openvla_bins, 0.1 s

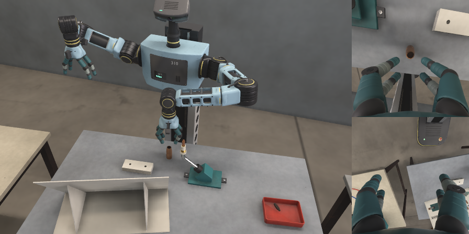R -434 -203 1259, -1 77 64, 94 23 -27, 112, tips 19 -66 131, 19 66 131, -19 66 131, -19 -66 131. L -30 96 1252, -1 77 63, -100 -3 3, 42, tips 19 29 131, 19 -29 131, -19 -29 131, -19 29 131. Base. Camera 972, 1 -77 -63

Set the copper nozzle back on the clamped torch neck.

128 128 128 128 128 128 255 128 128 128 128 128 128 128 128 128 128 128 128 128 128 128 128 128 128 95 128 128 128 128 128 128 128 128 128 128 128 128 128 128 128
